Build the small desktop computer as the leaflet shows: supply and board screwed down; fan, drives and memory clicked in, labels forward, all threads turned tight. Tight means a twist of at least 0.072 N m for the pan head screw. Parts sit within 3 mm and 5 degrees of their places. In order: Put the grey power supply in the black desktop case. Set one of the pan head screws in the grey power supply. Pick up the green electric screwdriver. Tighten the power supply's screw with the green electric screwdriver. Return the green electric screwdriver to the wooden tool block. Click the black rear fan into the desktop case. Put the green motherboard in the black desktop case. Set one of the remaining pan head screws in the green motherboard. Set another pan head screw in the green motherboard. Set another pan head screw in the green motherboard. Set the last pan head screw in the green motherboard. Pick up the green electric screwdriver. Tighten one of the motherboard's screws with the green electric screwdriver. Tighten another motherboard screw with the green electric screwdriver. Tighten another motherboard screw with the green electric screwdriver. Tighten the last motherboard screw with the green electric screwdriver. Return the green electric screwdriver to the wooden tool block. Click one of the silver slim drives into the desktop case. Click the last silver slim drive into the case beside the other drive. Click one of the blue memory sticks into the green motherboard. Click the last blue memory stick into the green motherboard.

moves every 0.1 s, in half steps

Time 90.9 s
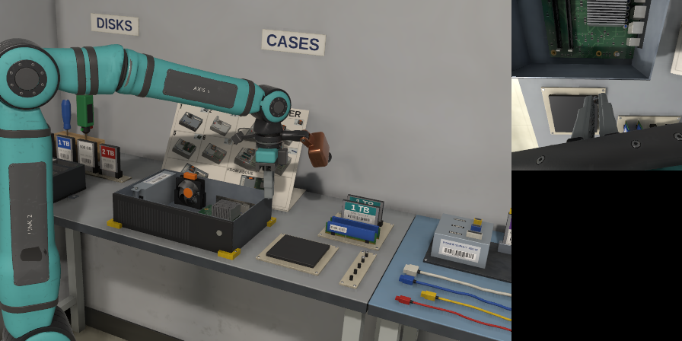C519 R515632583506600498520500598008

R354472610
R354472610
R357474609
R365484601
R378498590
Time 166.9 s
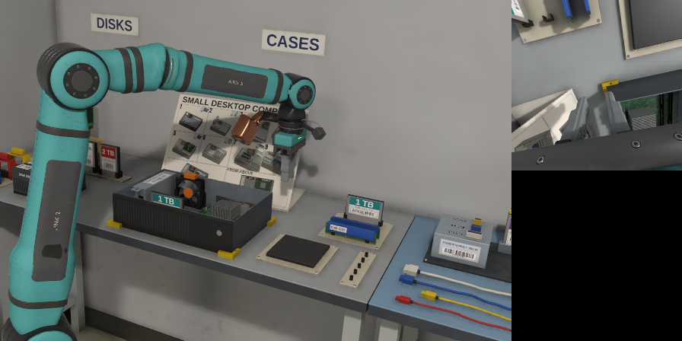C519 R533629603499600500457500410026

R674502510
R674504510
R672504510
R662510509
R646518508
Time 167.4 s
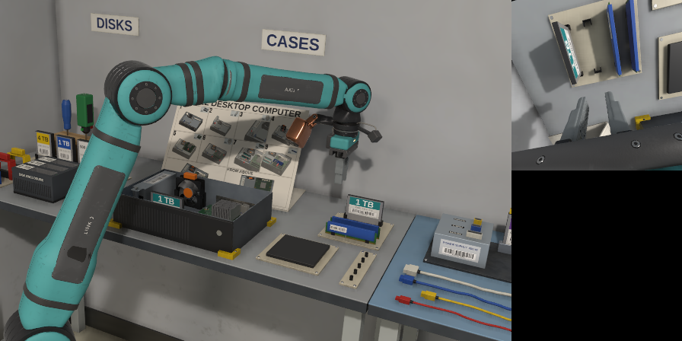C519 R569630606499600500457500410026

R608528505
R572532504
R534524501
hold
hold
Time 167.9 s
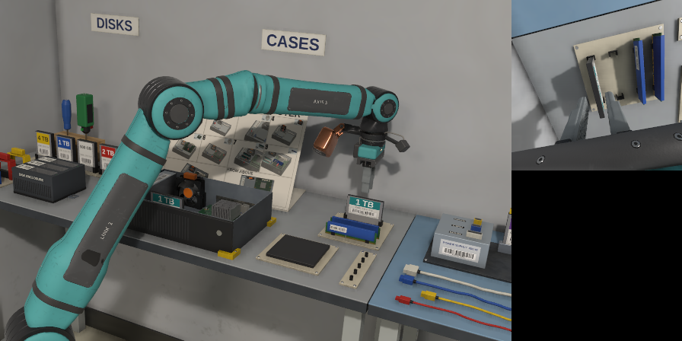C519 R584635607499600500457500410026

hold
hold
hold
hold
R496496500
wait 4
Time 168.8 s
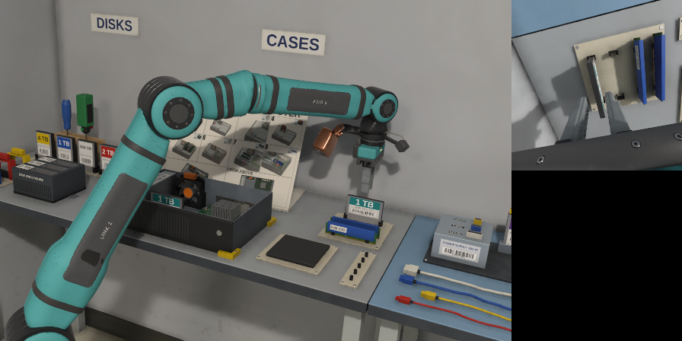C519 R584635607500600500457500410026

R498512498
R500528496500502500500
R500542496
R500548496
R498544498
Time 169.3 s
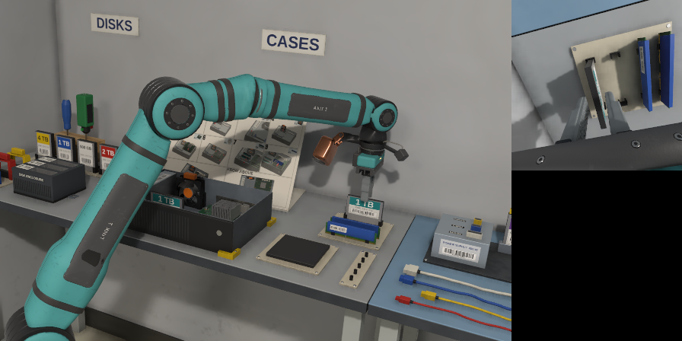C519 R584642607500600500457500410026

R496540498
R496526500
R498512500
hold
R498498498500500500474
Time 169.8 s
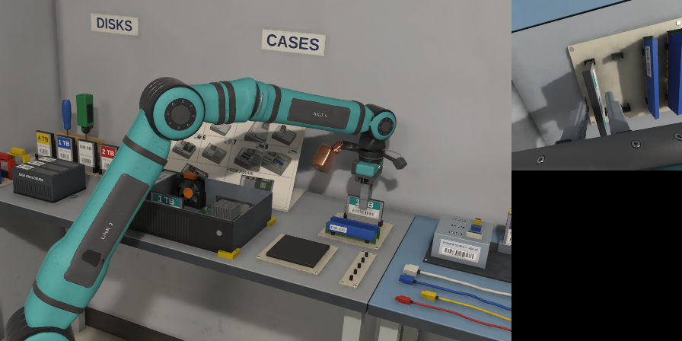C519 R584647607500600500457500410025

hold
hold
hold
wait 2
R498476498
R498454498
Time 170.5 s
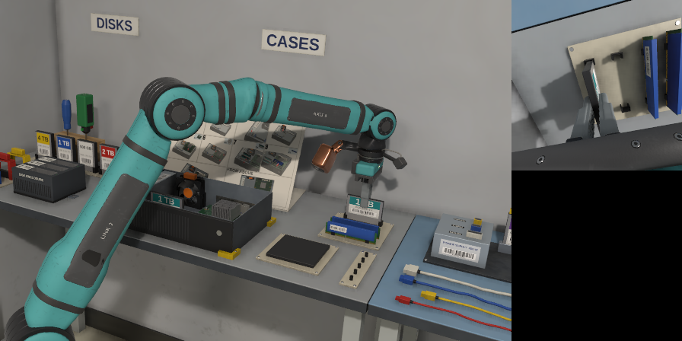C519 R584646607500600500457500410009

R490424497
R476406496
R439406491
R401414486
R363432479
